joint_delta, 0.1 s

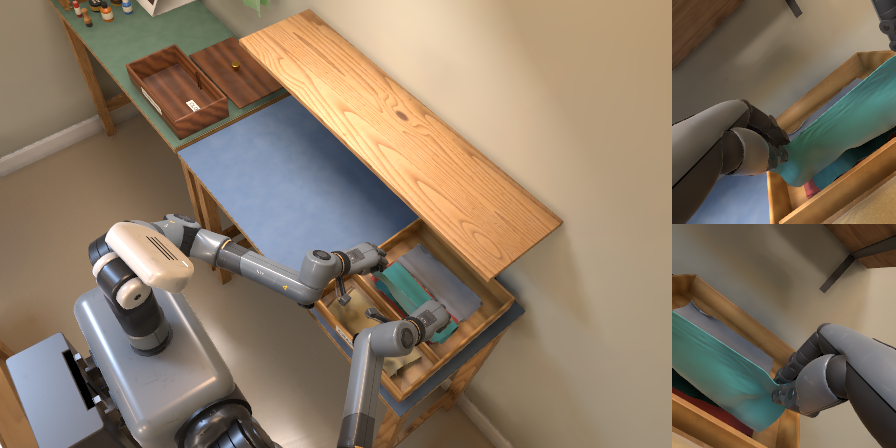R joints 19 30 -40 101 -7 -55 53, 634 -118 964, 33 2 -94, 94 7 33, 0, tips 16 42 123, 24 51 125, 6 51 125, -13 47 121. L joints 25 34 -54 104 -13 -65 73, 599 75 955, 33 0 -94, -94 -1 -33, 0, tips 16 -62 118, 26 -70 124, 6 -70 124, -14 -66 121. Torso joints 759. Base. Camera 42 -456 2259, 36 44 -82, 82 -57 5

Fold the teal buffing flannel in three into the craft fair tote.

R508498497488526488489500t505532484i498479490m500488493r499500500 L505493499489528493486500t504485491i499517495m500507498r500500500 B500500500
